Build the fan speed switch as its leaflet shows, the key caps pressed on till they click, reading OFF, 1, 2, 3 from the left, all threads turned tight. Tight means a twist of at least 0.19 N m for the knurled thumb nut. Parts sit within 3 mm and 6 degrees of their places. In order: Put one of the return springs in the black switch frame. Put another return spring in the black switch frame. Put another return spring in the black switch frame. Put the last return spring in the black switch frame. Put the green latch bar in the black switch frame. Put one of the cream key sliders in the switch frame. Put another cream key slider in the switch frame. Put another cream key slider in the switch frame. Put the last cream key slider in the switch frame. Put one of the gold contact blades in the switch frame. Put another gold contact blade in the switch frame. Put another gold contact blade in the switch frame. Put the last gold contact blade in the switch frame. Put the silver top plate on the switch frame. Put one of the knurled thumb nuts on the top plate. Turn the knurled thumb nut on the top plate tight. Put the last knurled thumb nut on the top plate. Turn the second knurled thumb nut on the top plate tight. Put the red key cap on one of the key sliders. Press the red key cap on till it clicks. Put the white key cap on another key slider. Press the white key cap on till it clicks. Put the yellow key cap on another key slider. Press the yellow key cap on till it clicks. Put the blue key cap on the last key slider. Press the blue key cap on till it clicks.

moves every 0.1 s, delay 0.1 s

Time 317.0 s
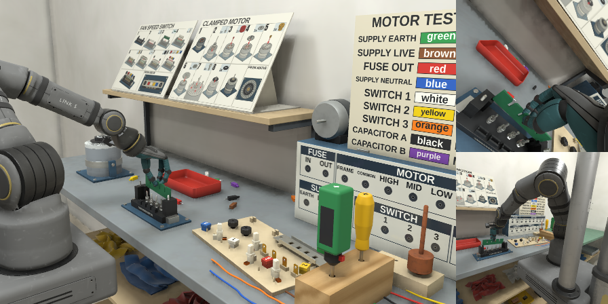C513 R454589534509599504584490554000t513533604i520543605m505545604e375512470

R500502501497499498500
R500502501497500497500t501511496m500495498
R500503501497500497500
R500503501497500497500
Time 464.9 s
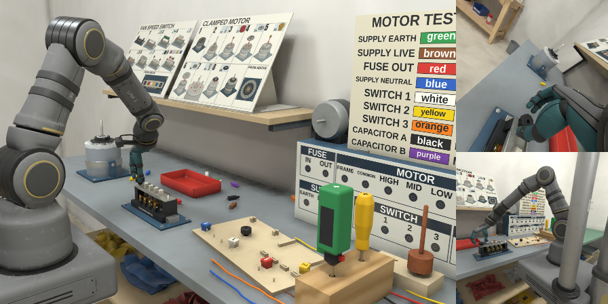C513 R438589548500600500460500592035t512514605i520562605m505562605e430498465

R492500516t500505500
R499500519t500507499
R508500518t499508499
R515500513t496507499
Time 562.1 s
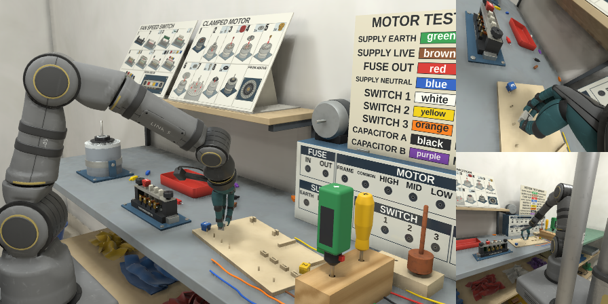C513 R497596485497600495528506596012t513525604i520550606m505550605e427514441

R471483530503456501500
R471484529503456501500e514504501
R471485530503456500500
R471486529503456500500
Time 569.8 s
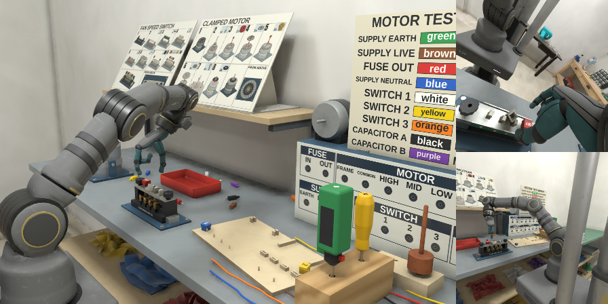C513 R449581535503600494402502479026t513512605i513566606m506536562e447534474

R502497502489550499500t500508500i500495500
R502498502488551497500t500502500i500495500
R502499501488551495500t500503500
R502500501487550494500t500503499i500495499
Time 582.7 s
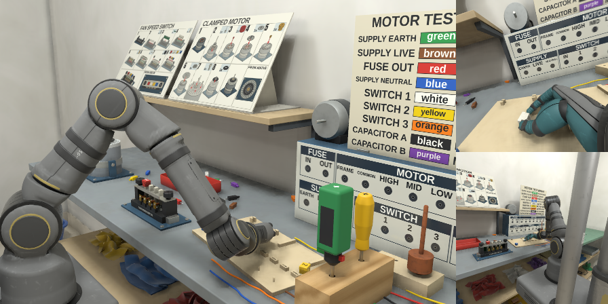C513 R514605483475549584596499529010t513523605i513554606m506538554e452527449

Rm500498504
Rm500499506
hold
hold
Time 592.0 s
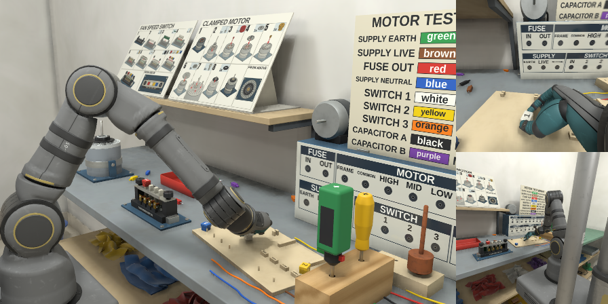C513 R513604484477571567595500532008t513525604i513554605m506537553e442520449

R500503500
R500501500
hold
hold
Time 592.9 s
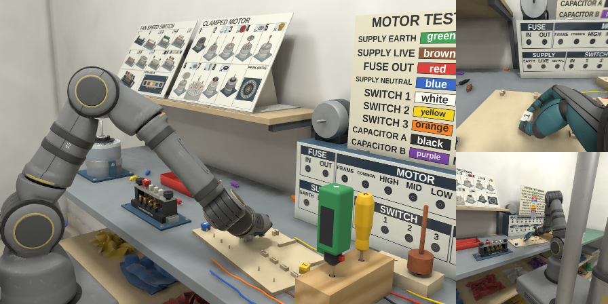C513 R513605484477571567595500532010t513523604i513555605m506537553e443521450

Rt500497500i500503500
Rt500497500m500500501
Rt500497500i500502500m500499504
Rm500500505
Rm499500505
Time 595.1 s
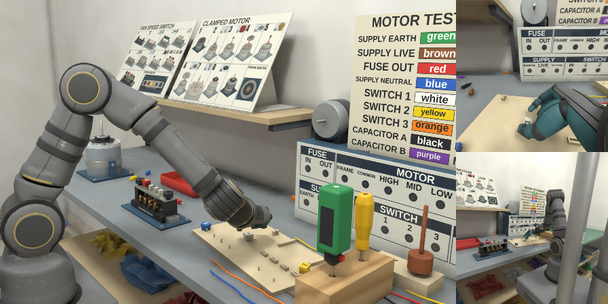C513 R513600484477571567595500532016t512519604i513559605m505536562e440519448

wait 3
Rt500499500i500502500
Rt500493501i501509501m499501509
Rt500483502i503518502m499509527
Rt500475499i505523499m499534539
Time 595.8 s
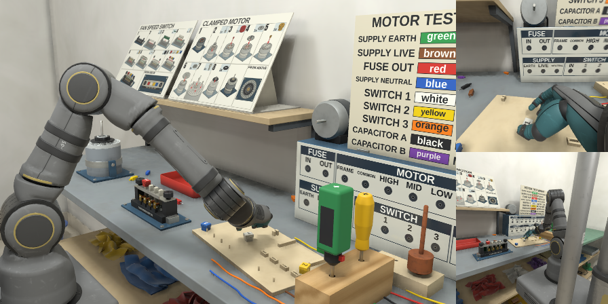C513 R513600484477571567595500532023t512515605i513566606m505536568e440519448

Rt501478497i505517498m501550531
Ri505510497m501538514
Rm501523502
Rm501510500
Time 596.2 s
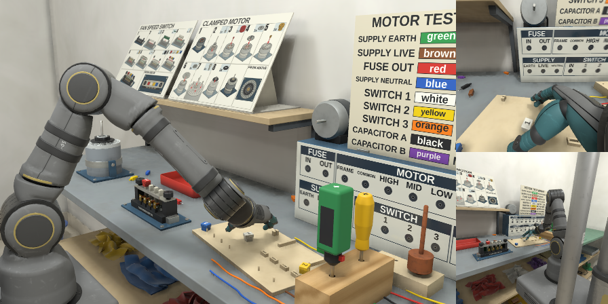C513 R513600484477571567595500532080t513491603i519585605m505582606e440519448

hold
Ri500504499
hold
R500499500500499499500t500509502i500498500m500496500
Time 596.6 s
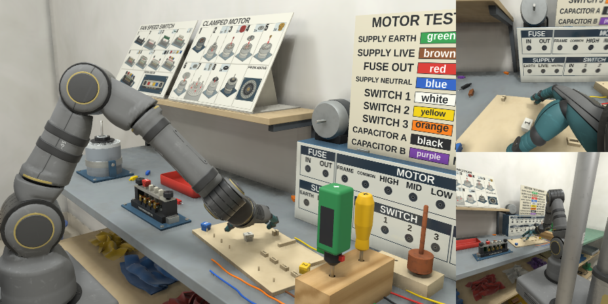C513 R513600484477571567595500532080t513490603i520587605m506590606e440519448

R500496500499497497500t500515501i500491500m500490499
R500492500498493493500t500516501i500489500m500489499
R500490501495486485500t499512500i500492499m500489500
R500489502493478478500t499512500i500492499m500488500
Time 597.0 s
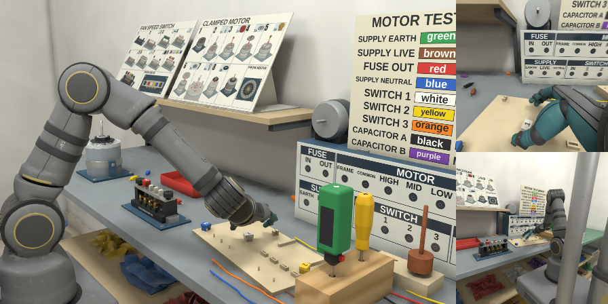C513 R513599484478573565593496536060t513505604i520576606m506579605e439519448

R500489503490470473500t500514500i500489500m500488500
R499491503488465471500t500506500i500488500m500488500
R500492503487461471500t500504500i500489500m500489500
R499494503486459472500t500503500i500495500m500495500
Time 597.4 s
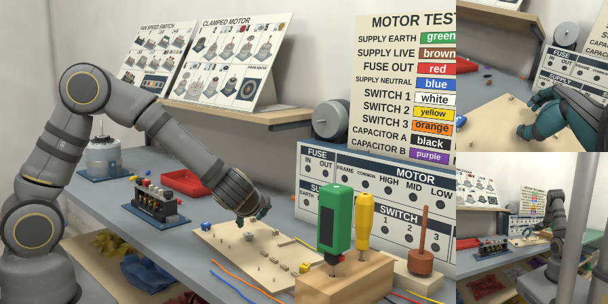C513 R513596484482585550573478564035t513516605i520564605m506564605e440519448

R499496503485457474500i500496500m500496500
R499497503484456477500t500501500i500499500m500499500
R499499503483455480500t501508498i500494499m500494499
R500501503482455483500t500501500i500499500m500499500
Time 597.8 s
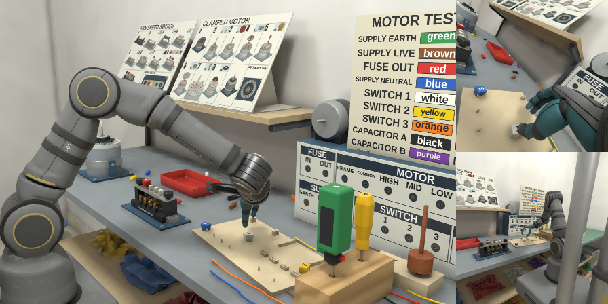C513 R513595485490596528528476593027t513519605i520559605m506559605e443521449

R500503503482457486500
R500505503484462489500
R500507502487471493500i500501500
R500507501491480496500
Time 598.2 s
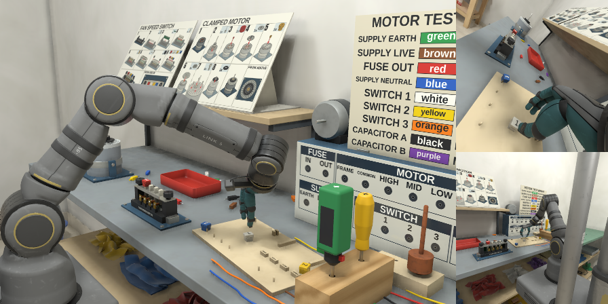C513 R513596485497600506481494598025t513520604i520558605m506558605e448525453

hold
hold
hold
hold
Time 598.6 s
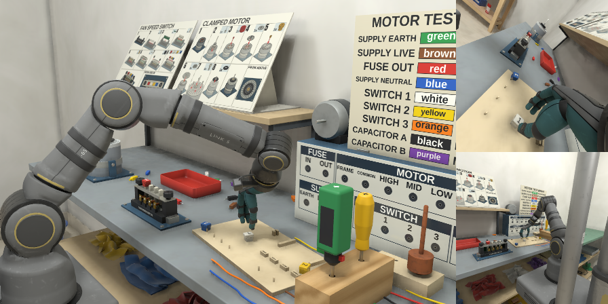C513 R513598485500600500468500595026t513520605i520558605m506558605e450527455

hold
hold
R500500500
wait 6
R500503500e500502504
R500507500
R500513500500499499500
R500518500
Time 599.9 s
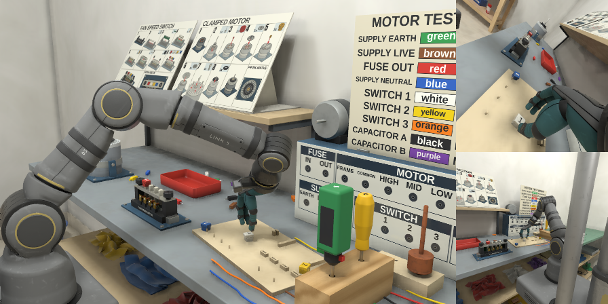C513 R513599485499600500468500595026t513520605i520558605m506558605e451528456

R500517500
R501514500
R500509500
hold
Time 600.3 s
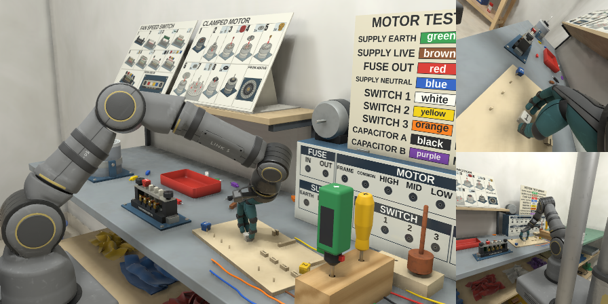C513 R513604485500600500467500594026t513520605i520558605m506558605e452529457

hold
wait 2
Rt500503500i500498500m500497500
Rt500506500i500495500m500495500
Rm500495500
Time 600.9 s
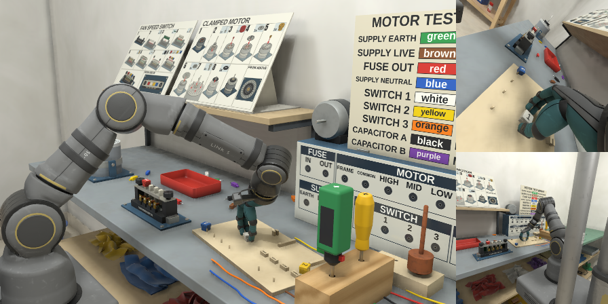C513 R513605485500600500467500594025t513521605i520558605m506558605e452529457

Rt500505500i500495500m500495500
Rt500505500i500495500m500495500
Rt500500499i500495500m500499500
Rt500505498i500498499m500498499
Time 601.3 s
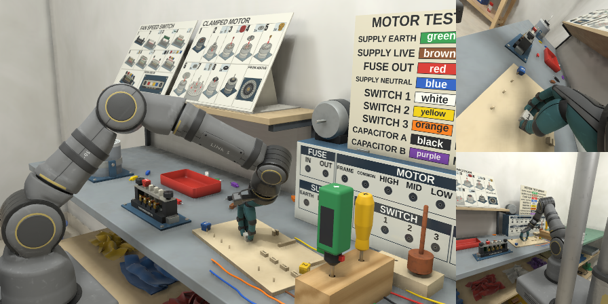C513 R513605485500600500467500594014t513525605i520553606m506552606e452529457

Rt501511497i499497499m499496498
R500499500t502516495i499496498m499494497
R500494500i499495498
R498488502500501500500t501514496i499493498m500493497
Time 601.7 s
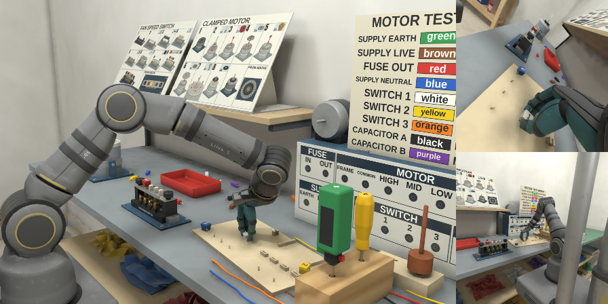C513 R513605485500600500467500594013t513527604i520552606m505552605e452529457

R490480508500506500500t501513496
R481474515500511500500
R470472523500516500500
R463472528500520501500
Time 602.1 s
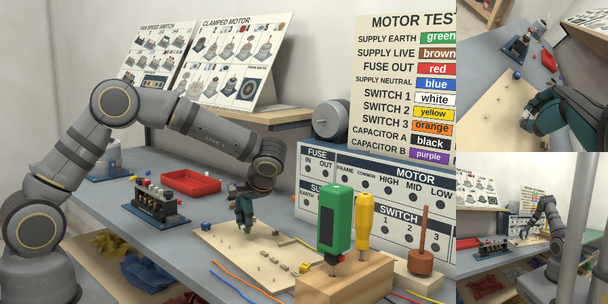C513 R511600487501600500472500596012t513527604i520552606m506552605e448526456

R458475532500523501500
R456478534501525501500
R454481535501525500500
R454482535501525500500
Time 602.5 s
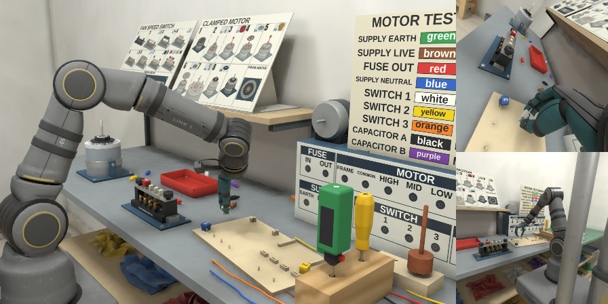C513 R498592497500600499495501600012t513527604i520552606m506552605e432517452

R453484536500525500500
R454485536500526500500
R453487537501526500500
R454487537501526500500
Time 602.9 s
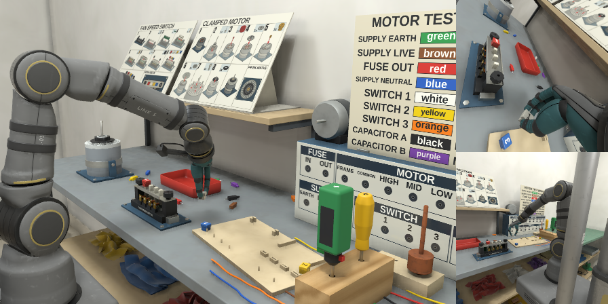C513 R484587508500600499523501597012t513527604i520552606m506552605e419513442

R453489537501526500500
R454490537501526500500
R453492537501526500500
R454494537501526500500
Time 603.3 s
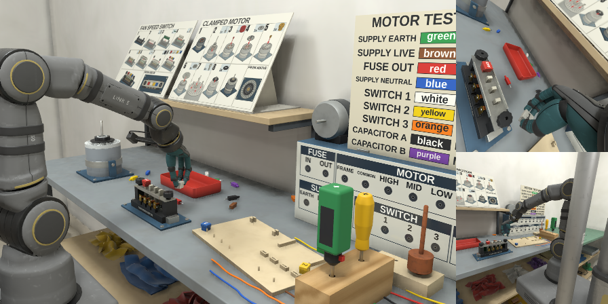C513 R469583519500600499549501587012t513527604i520552606m506552605e412512437

R457498535502525500500
R462501532502523500500
R471505524502518500500
R481507516501512500500
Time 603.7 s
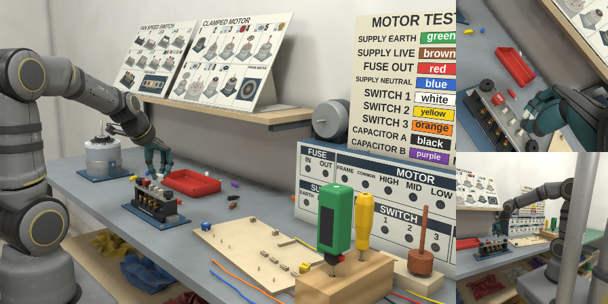C513 R454583530500600499571501571012t513527604i520552606m506552605e410512441

R490506508
hold
hold
hold
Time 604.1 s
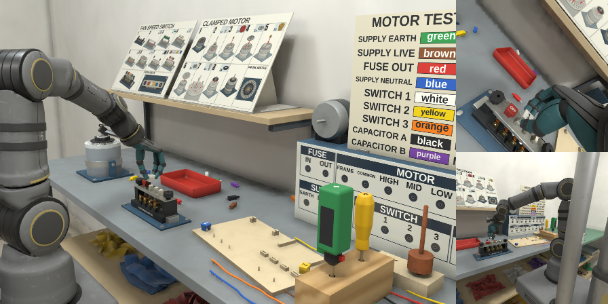C513 R449584535500600500578500563012t513527604i520552606m506552605e412512444

R501500500
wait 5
R501502500500501500500
R501504499
R501505499501502500500
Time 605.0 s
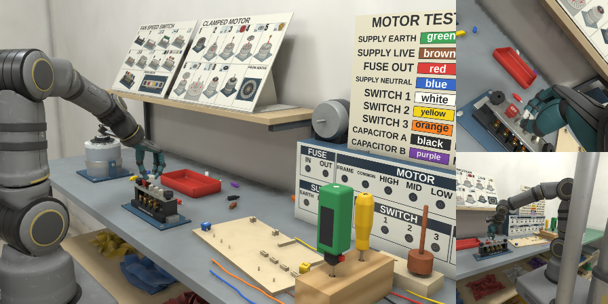C513 R449585535500600500578500563012t513527604i520552606m506552605e412512444

R501505499
R501506500
R501508500
R501509500
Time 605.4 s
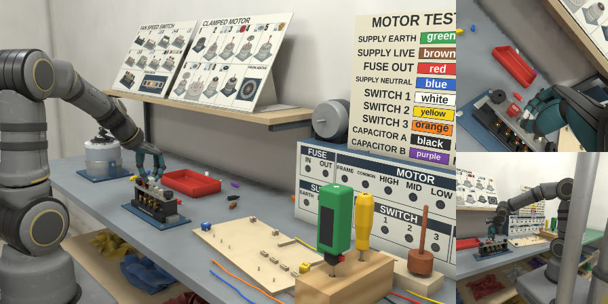C513 R449587535500600501579500562012t513527604i520552606m506552605e412512444

R501509499
hold
hold
R501501500
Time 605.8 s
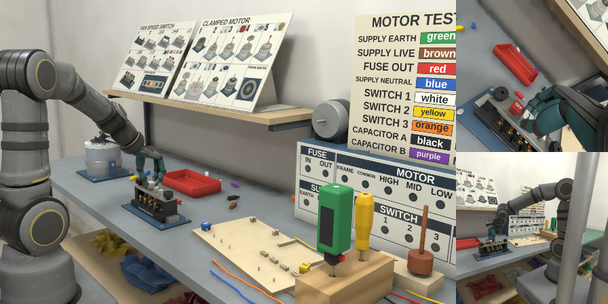C513 R449589535500600501579500562012t513527604i520552606m506552605e413513445

hold
hold
Rt500509497i499494498m499495498
Rt500503499i500498499m500498499
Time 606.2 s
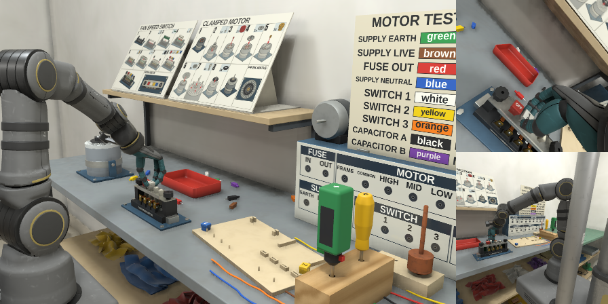C513 R449589535500600501579499562012t513527604i520552606m506552605e413513445

Rt500499500i500501500m500501500
Ri500502500m500502500
Rt500499500i500502500m500502500
Rt500498500i500503500m500502500
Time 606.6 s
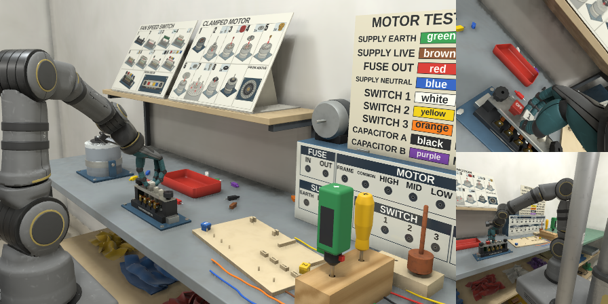C513 R449589535500600501579500561016t513525604i520554605m505554605e413513445

Rt500496500i500504500m500504500
Rm500503500
hold
hold
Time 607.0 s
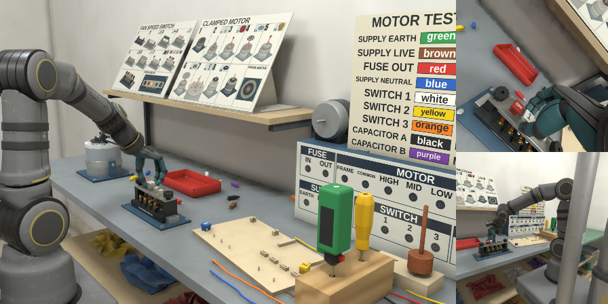C513 R449589535500600501579500561023t512521604i520558605m506557605e413513445

R500499500
R500495500
R501491500
R506487503
R511486507
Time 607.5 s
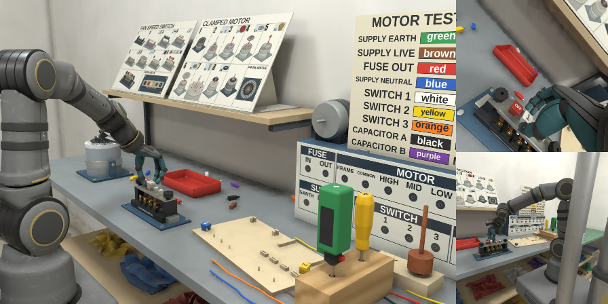C513 R449588535500600501579500561024t512521604i520558605m506557605e413512445

R512492508499500500500
R511499507
R508506505
R505510502
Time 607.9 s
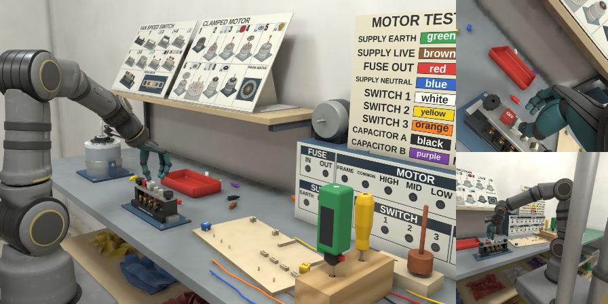C513 R452586537500600500579500562024t512521604i520558605m506557605e414513447

R502511501
R501512500
R501512500
R502511499
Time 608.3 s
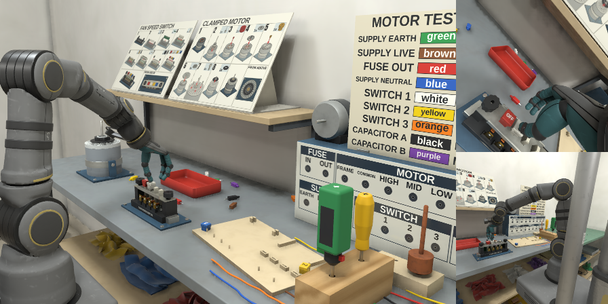C513 R453587538500600500579500562024t512521604i520558605m506557605e415513448

R502506499t501499501
R502501499
R502495499
R501491499
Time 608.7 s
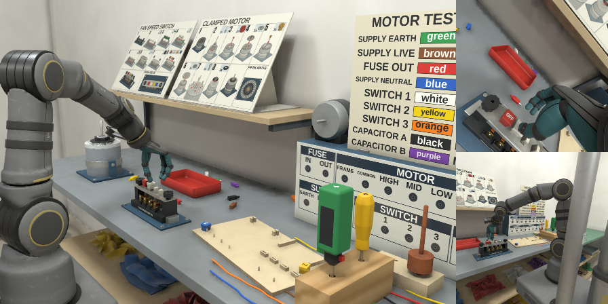C513 R453587538499600500579501562024t512521604i520558605m506557605e415513448

R501491500t501500501
hold
Rt500501500
hold
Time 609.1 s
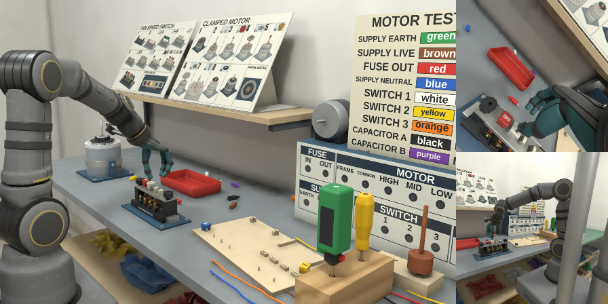C513 R453585538500600500579500562025t513520605i520558605m506557605e415513447

R501499499
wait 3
R504496496500501500500t500499500i500501500m500501500
R509494491500503500500
R520492480500507500500
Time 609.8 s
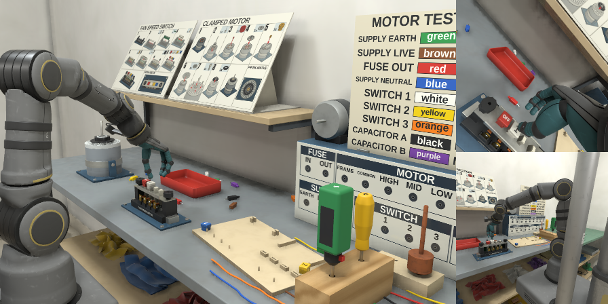C513 R453584537500600500579500561024t513521605i520558605m506558605e414513447

R530494469500511500500
R539496460500515500500
R545499453500518500500
R548502450500520500500
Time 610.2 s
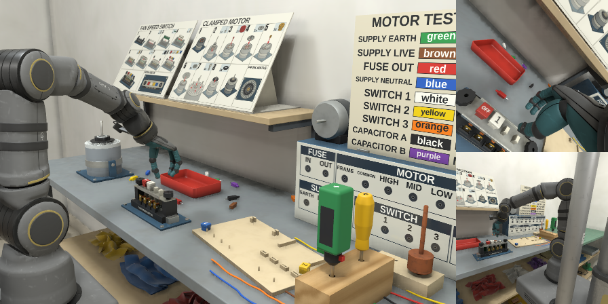C513 R461582529500600500585500553025t513520605i520559605m506558605e412512443

R549504449500520500500
R549505448500520500500
R549506448500520500500
R549507448499520500500
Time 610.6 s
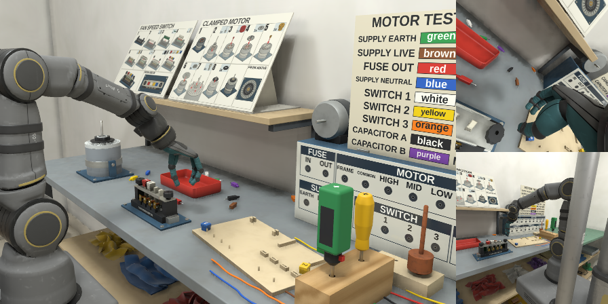C513 R476583514500600501594500534025t513520605i520559605m506558605e410512440

R550507448499520500500
R550508448499520500500
R549508448500520500500
R549509448500520500500
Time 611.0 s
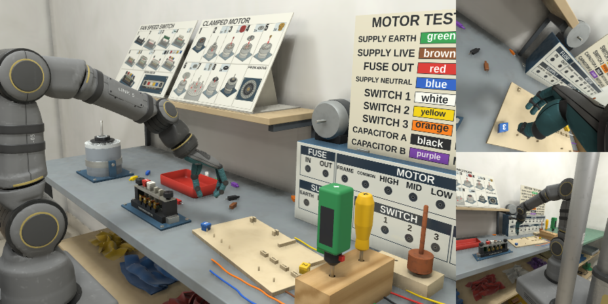C513 R492585497500600500599500513025t513520605i520559605m506558605e412512440

R549509449500520499500
R549510448499520499500
R549510448499520499500
R549511448500520500500
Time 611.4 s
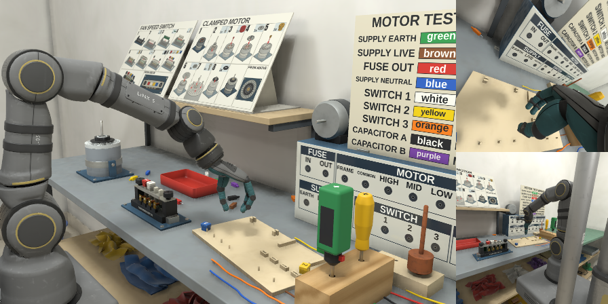C513 R507588481500600500600500491026t513520605i520559605m506558605e418513442

R549512449500519500500
R548513449500519500500
R548513449500519499500
R546514451500519499500
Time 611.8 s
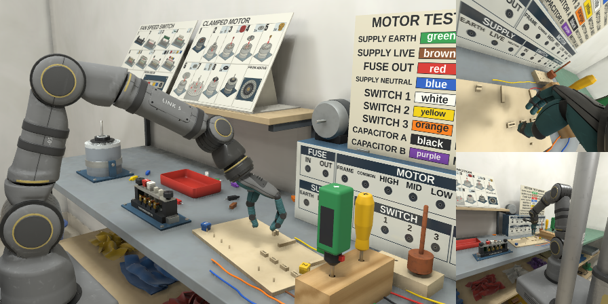C513 R522592465499600500595501470026t513520605i520559605m506558605e429515445

R542514456499517499500
R533513466499513499500
R523511476499509499500
R513507486
